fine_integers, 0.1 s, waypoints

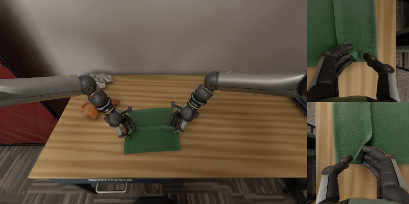R 496 -110 827, -26 47 -84, 96 7 -26, 28, tips 0 -22 145, 23 20 147, 0 24 147, -23 20 146. L 467 125 827, -26 -47 -84, -96 6 26, 29, tips 0 23 145, 23 -20 147, 0 -24 147, -23 -22 147. Base. Head 0 49. Camera 134 0 1444, 66 0 -75, 0 -100 0
49642,-10957,82689,-18280,-18266,-2073,2819,0,-2232,14491,2303,2028,14659,0,2357,14654,-2303,1976,14627,46740,12510,82665,18346,-18282,2134,2900,0,2265,14473,2303,-1964,14662,0,-2404,14671,-2303,-2182,14664,0,0,0,12,8498

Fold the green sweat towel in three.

49750,-11044,82706,-18406,-18327,-2294,3764,0,-2878,14451,2303,2628,14660,0,2708,14668,-2303,2642,14610,46952,12722,82680,18379,-18393,2292,3847,0,2865,14473,2303,-2650,14717,0,-2792,14633,-2303,-2682,14664,-47,26,5,12,8516
